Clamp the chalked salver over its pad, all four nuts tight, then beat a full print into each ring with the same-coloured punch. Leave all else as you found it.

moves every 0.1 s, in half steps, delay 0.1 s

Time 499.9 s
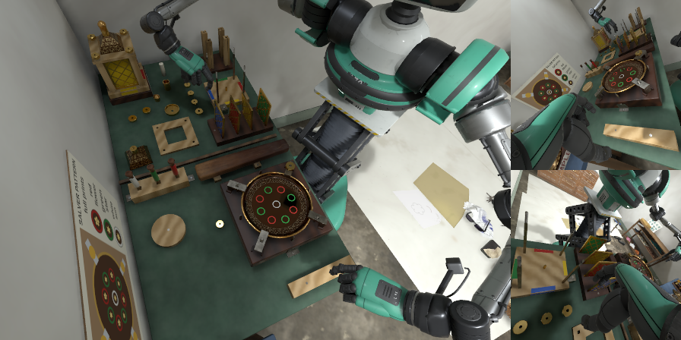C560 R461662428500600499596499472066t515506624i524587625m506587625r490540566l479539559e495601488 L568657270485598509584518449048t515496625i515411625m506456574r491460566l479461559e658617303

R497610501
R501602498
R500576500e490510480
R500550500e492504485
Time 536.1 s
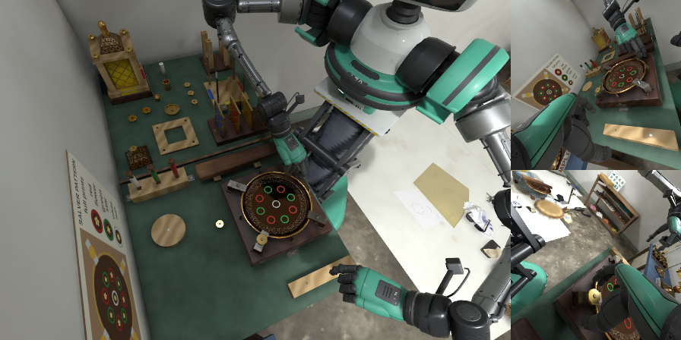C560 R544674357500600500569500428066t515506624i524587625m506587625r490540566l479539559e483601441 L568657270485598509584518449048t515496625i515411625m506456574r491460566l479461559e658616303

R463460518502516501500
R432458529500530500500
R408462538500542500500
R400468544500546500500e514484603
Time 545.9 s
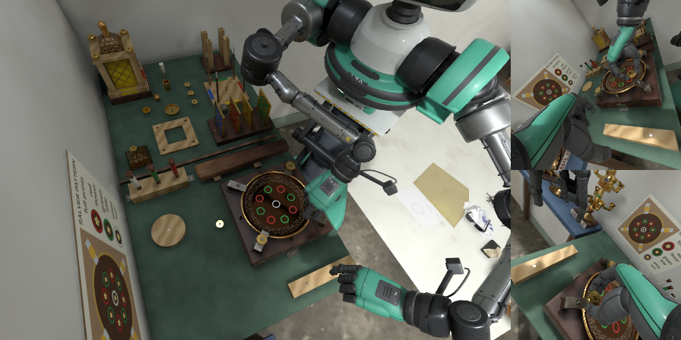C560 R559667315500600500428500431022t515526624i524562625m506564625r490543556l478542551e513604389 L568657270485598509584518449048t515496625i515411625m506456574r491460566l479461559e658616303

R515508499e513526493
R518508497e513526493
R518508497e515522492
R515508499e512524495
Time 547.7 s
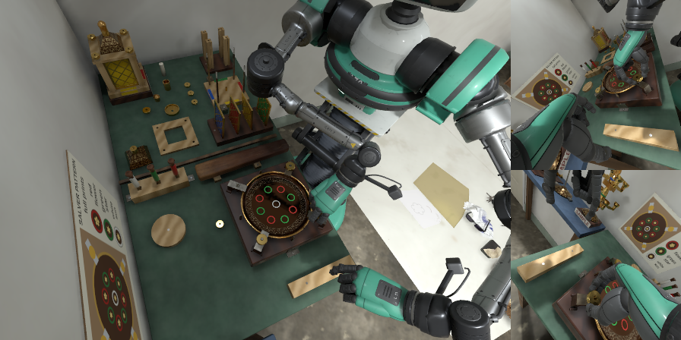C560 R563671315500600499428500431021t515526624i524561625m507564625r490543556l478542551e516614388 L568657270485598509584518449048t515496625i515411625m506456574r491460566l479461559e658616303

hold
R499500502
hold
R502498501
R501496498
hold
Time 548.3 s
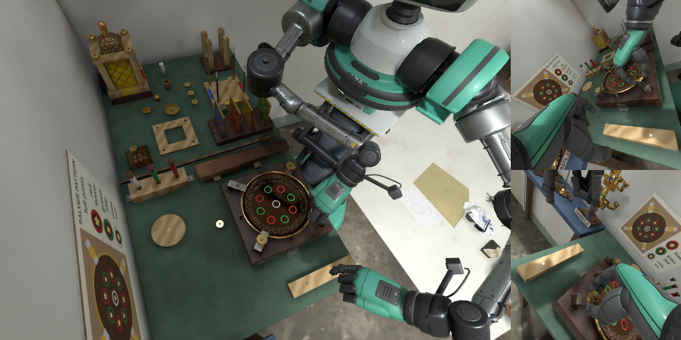C560 R563670315500600500428500431021t515526624i524561625m507564625r490543556l478542551e516614388 L568657270485598509584518449048t515496625i515411625m506456574r491460566l479461559e658616303

R499496497
hold
R498498499
R498502499
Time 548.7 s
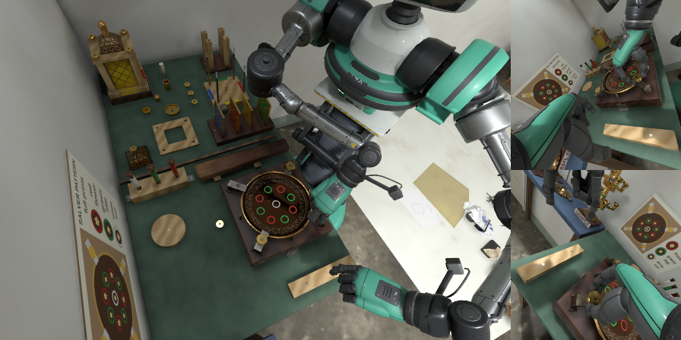C560 R563670314500600500428500431021t515526624i524561625m507564625r490543556l478542551e516613388 L568657270485598509584518449048t515496625i515411625m506456574r491460566l479461559e658616303

hold
R500504500
Rt503525491i499490497
R501504503
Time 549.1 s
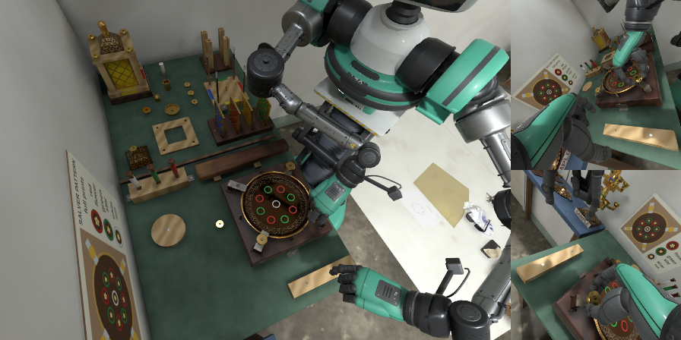C560 R563670314500600500428500431021t515526624i524561625m507564625r490543556l478542551e516614388 L568657270485598509584518449048t515496625i515411625m506456574r491460566l479461559e658616303

hold
hold
hold
hold
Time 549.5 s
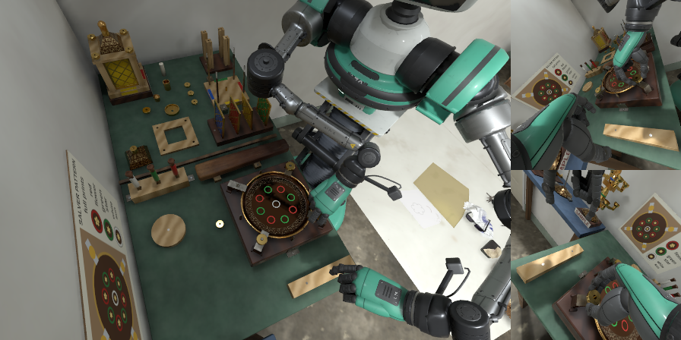C560 R563671314500600499428500431021t515527624i525562625m507564625r490543556l478542551e516614388 L568657270485598509584518449048t515496625i515411625m506456574r491460566l479461559e658616303

hold
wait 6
R499500504
R500498506
hold
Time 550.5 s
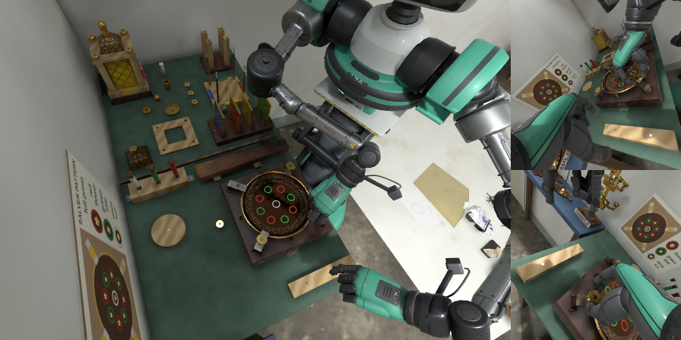C560 R563671314500600500428500431021t515527624i525562625m507564625r490543556l478542551e516614388 L568657270485598509584518449048t515496625i515411625m506456574r491460566l479461559e658616303

R501498503t503524492m498485493
R503498503
hold
R502500501
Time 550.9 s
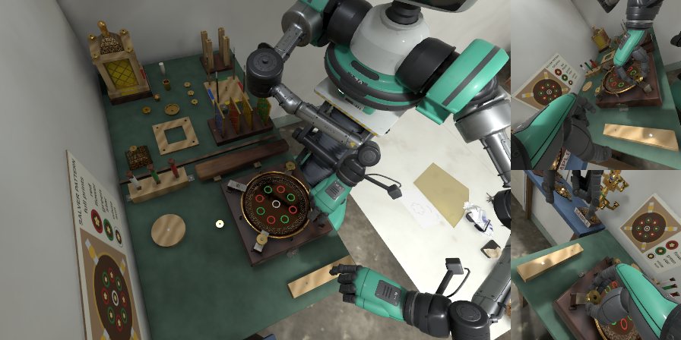C560 R563670315500600500428500431021t517527624i525562625m505564625r490543556l478542551e516614388 L568657270485598509584518449048t515496625i515411625m506456574r491460566l479461559e658616303

R500502500
R500504500
R500504500t500524492m501487494
hold
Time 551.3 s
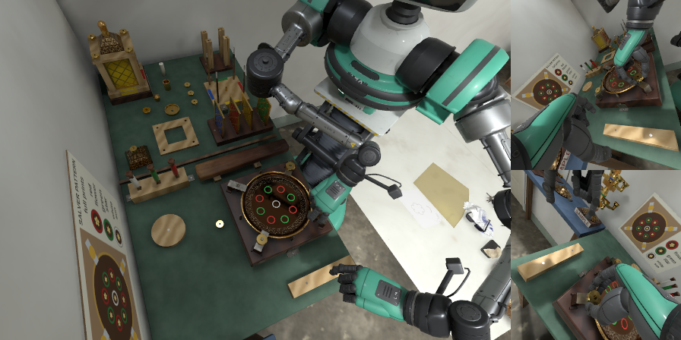C560 R564671315500600499428500431020t517527624i525561625m505563624r490543556l478542551e516614388 L568657270485598509584518449048t515496625i515411625m506456574r491460566l479461559e658616303

R498502499
R500500500
R503500499
R503498499
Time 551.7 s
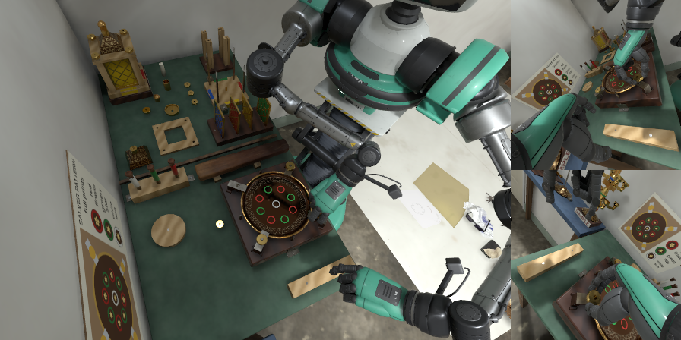C560 R563671315500600500428500431021t516527624i525561625m506564624r490543556l478542551e516614388 L568657270485598509584518449048t515496625i515411625m506456574r491460566l479461559e658616303

R503496499
R503498499
R501498496
R501496496
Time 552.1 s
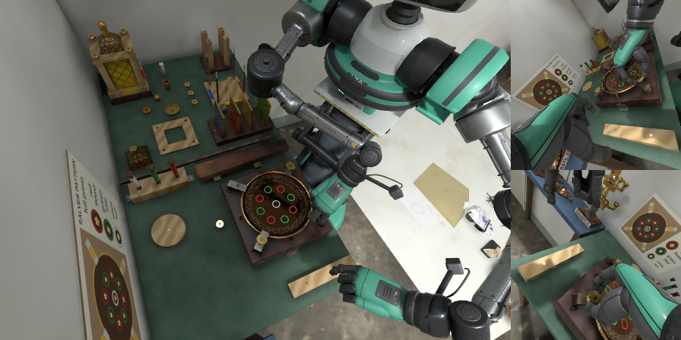C560 R564670315500600500428500431021t516527624i525561625m506564625r490543556l478542551e517614388 L568657270485598509584518449048t515496625i515411625m506456574r491460566l479461559e658616303

R501496498
R500500500
hold
R500504500
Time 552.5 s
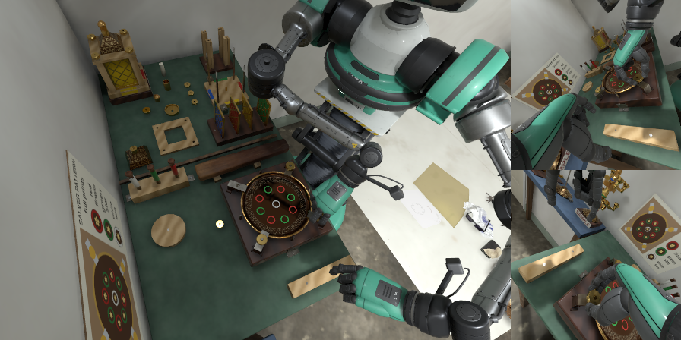C560 R564670314500600500428500431021t516527624i525561625m506564625r490543556l478542551e517614388 L568657270485598509584518449048t515496625i515411625m506456574r491460566l479461559e658616303

R500504500
R500504500
R499504502
hold
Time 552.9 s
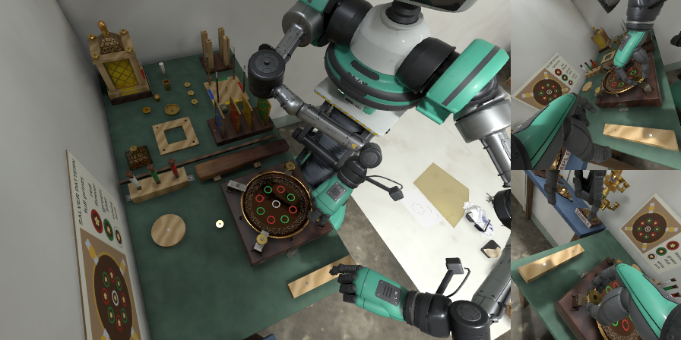C560 R564671314500600500428500431021t516527624i525561625m506564624r490543556l478542551e517614388 L568657270485598509584518449048t515496625i515411625m506456574r491460566l479461559e658616303

R497500503
R497498501
R498500499
R501502498
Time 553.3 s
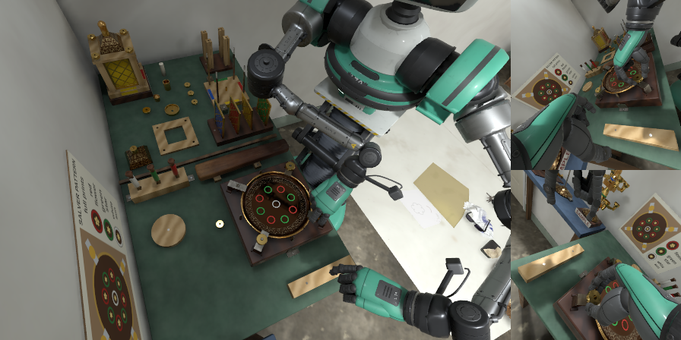C560 R564671314500600500428500431021t516527624i525561625m506564624r490543556l478542551e517614388 L568657270485598509584518449048t515496625i515411625m506456574r491460566l479461559e658616303

hold
R500504500
hold
R498502499
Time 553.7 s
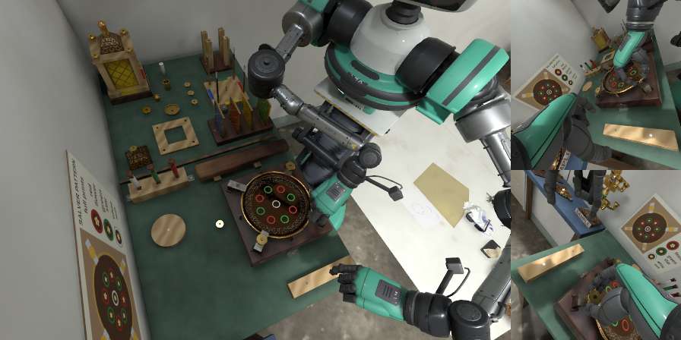C560 R564671314500600499428500431021t516527624i525561625m506564624r490543556l478542551e517614388 L568657270485598509584518449048t515496625i515411625m506456574r491460566l479461559e658616303

R496500501t500524492i497490496m499486495
hold
hold
R500502500
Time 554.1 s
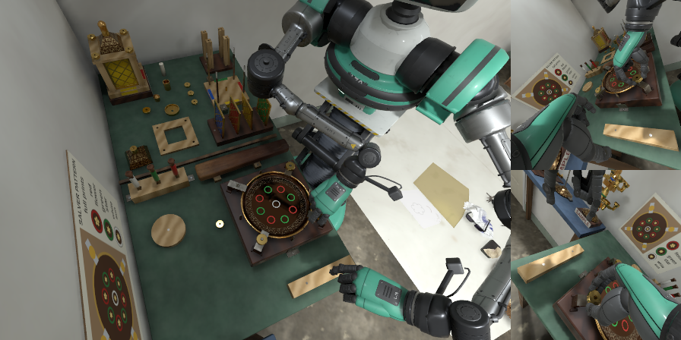C560 R564671314500600500428500431021t515527624i524561625m506564625r490543556l478542551e517614388 L568657270485598509584518449048t515496625i515411625m506456574r491460566l479461559e658616303

hold
hold
R495498503
R493498502
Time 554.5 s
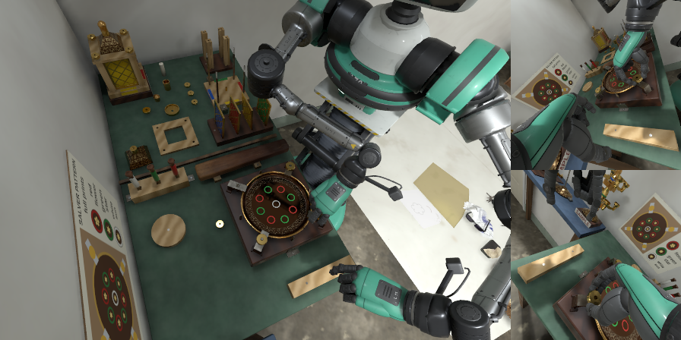C560 R564671314500600500428500431021t515527624i524561625m506564625r490543556l478542551e517614388 L568657270485598509584518449048t515496625i515411625m506456574r491460566l479461559e658616303

hold
R499496504
hold
R499498502
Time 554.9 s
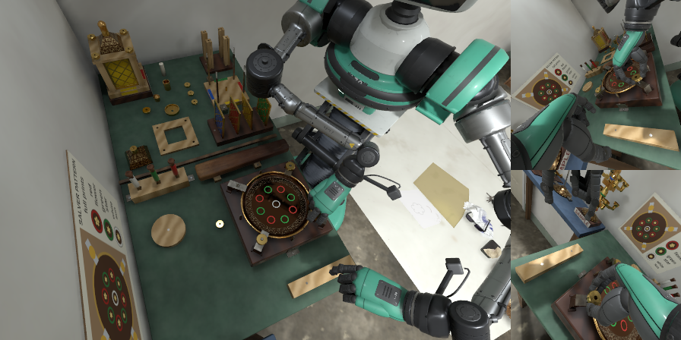C560 R563670314500600500428500431021t514527624i524561625m506565625r490543556l478542551e516614388 L568657270485598509584518449048t515496625i515411625m506456574r491460566l479461559e658616303

R500502500
R500504500
R500504500
hold
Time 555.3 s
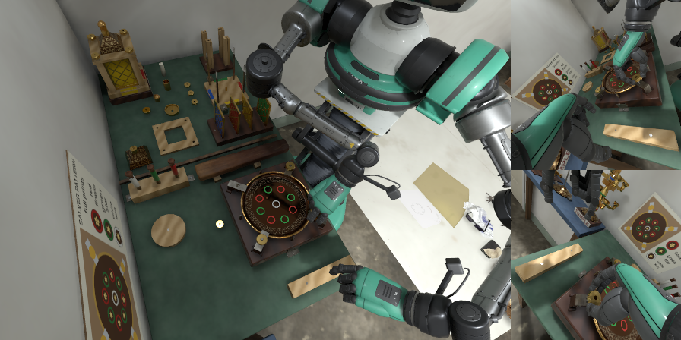C560 R563671315500600500428500431021t514527624i524561625m506565625r490543556l478542551e516614388 L568657270485598509584518449048t515496625i515411625m506456574r491460566l479461559e658616303

R499504502
hold
R500504500
hold
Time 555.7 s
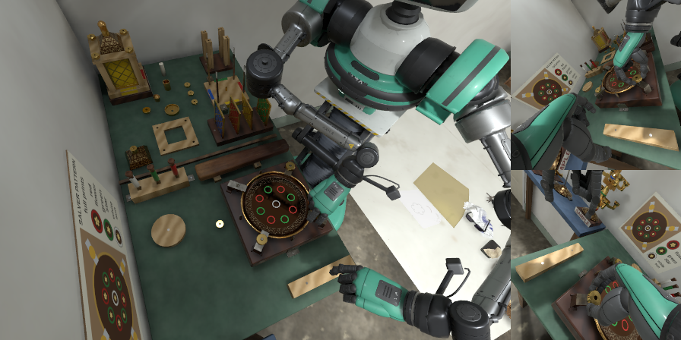C560 R563671315500600500428500431021t514527624i524561625m506565625r490543556l478542551e516615388 L568657270485598509584518449048t515496625i515411625m506456574r491460566l479461559e658616303

R499502502
R499502502
Rt502523493m500485493
R500502500
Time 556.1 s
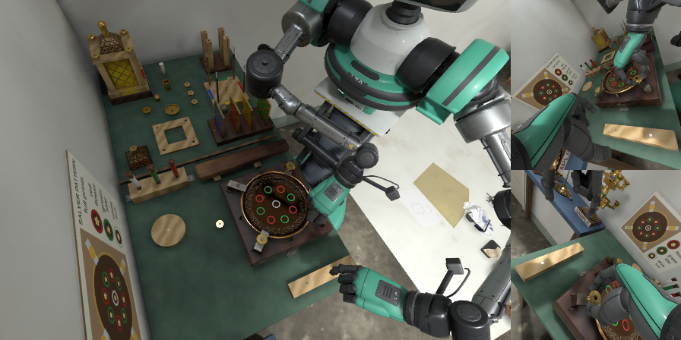C560 R563672315500600500428500431021t514527624i524561625m506565625r490543556l478542551e516615389 L568657270485598509584518449048t515496625i515411625m506456574r491460566l479461559e658616303

R500502500
R500504500
hold
R499502502
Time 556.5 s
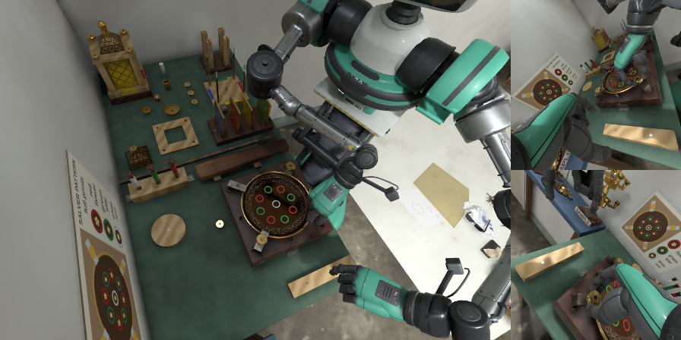C560 R563673315500600500428500431021t514527624i524561625m506564625r490543556l478542551e516615388 L568657270485598509584518449048t515496625i515411625m506456574r491460566l479461559e658616303

R499502502
R500502500
R500504500
hold
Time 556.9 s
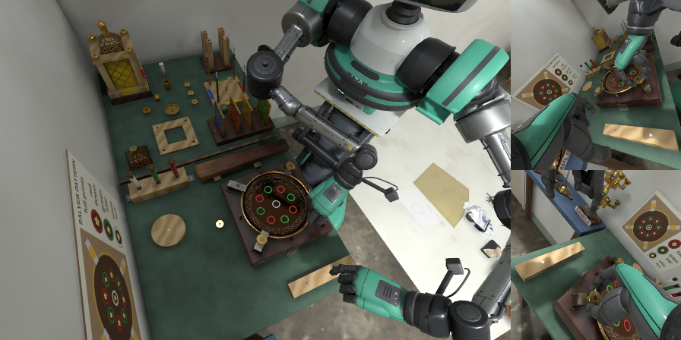C560 R563673314500600500428500431021t514527624i524561625m506564625r490543556l478542551e516616389 L568657270485598509584518449048t515496625i515411625m506456574r491460566l479461559e658616303

R499502502
R499504502
R500504500
R500504500
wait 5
R500500500
Rt502525492i498491497
R500500500
hold
hold
R480500504t501516495i499494498m500491496e488512513
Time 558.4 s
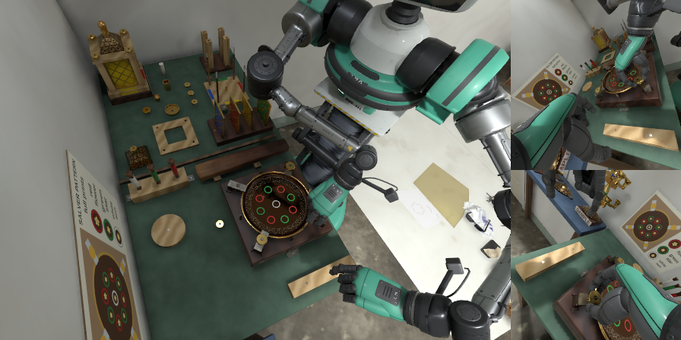C560 R563674314500600500428500431021t514527624i524561625m506564625r490543556l478542551e517616388 L568657270485598509584518449048t515496625i515411625m506456574r491460566l479461559e658616303

R468500502t500504499i500499499m500498499e483526522
R481502475t499500500i500501500m500501500e509536505
R507502452t496502499i500502500m500505501e544528480
R541502465t499506499i500504501m500505501
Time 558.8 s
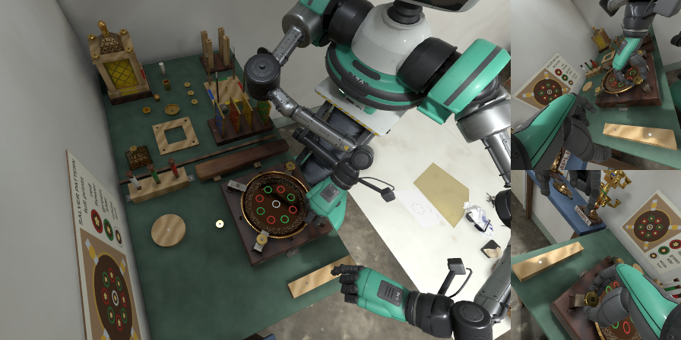C560 R561674314501600500428500430025t518521625i524560624m506561623r490543556l478542551e516620390 L569657270485598509584518449048t515496625i515411625m506456574r491460566l479461559e658616303

R557500499499500502500t500506499i500504500m500504501
R537502548t500501500i500505501m500503501r500499502l500499501
R497498577t500501500i500505500r500498503l500499504
R448498572m500501500r500497504l501498504
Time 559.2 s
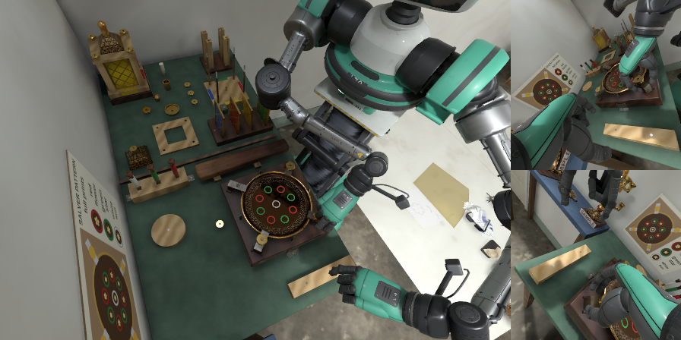C560 R569674312500600500428500431029t515523624i524565625m506568625r490543556l478542551e523623387 L568657269485598509584518449048t515496625i515411625m506456574r491460566l479461559e658616303

R420504552m497488497r500497504l501498503e430496549
R426504508m497482496l501499503e458488527
R458498459i497491499m499496499r500500502
R508498427i499498500m500500501r500500502l500500503
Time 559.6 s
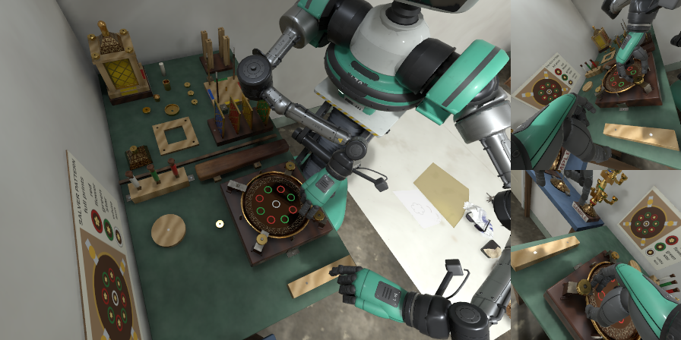C560 R557674321500600499428500430031t515524624i525570625m506569625r490540561l479539555e511623395 L568657270485598509584518449048t515496625i515411625m506456574r491460566l479461559e658617303

R553500427i499500500r500500502
R578498460i500501500m501502500r500500502
R579496496t519509502r500500502l500500501
R539500542t512511500e499504502
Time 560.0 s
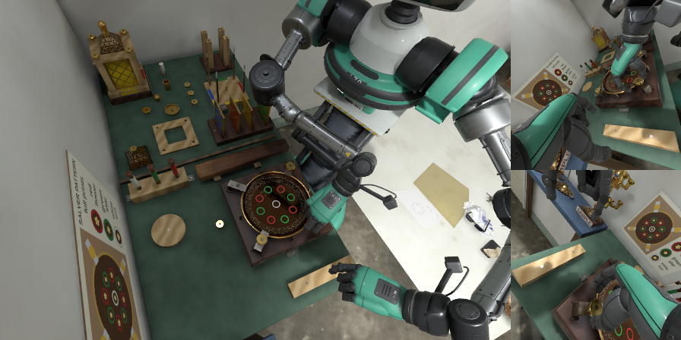C560 R564674310500600500428500430038t506515624i523568625m506569626r490540563l478539558e521623388 L568657270485598509584518449048t515496625i515411625m506456574r491460566l479461559e658617303

R493500573t503503500r500500502l500500501e455504528
R446498571t499500500e431500545
R419504552m497489498r500501501e431498552
R427504511m497483497
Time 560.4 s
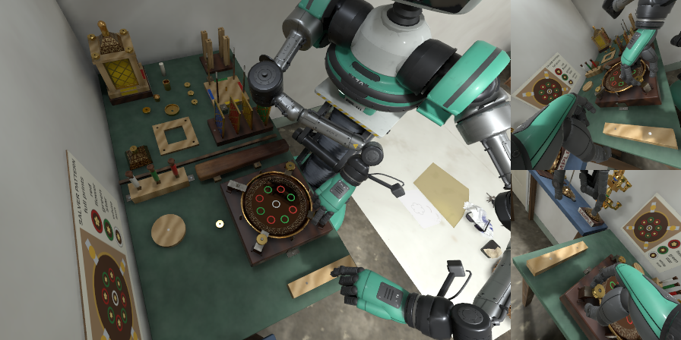C560 R566673318500600498429499430040t516525624i527576626m509583627r490540566l478539559e516623391 L569657269485598510584518449048t515496625i515411625m506456574r491460566l479461559e658617303

R460500460i498492499m499496499
R508500427i500499500m499500500
R551500426
R576498459
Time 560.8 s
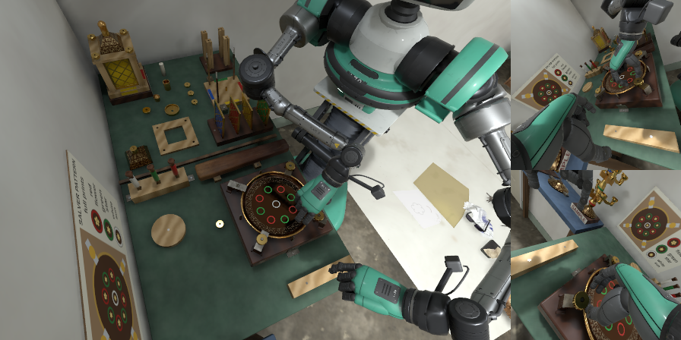C560 R556674316500600500428500431029t515524624i524568625m506567625r490540566l478539559e514623392 L568657271485598509584517449048t515496625i515411625m506456574r491460566l479461559e658616303

R579496496t516510501e545500472
R539498542t513512499e497502501
R495498574t504503500e457506528
R449498570t501499500e433504546
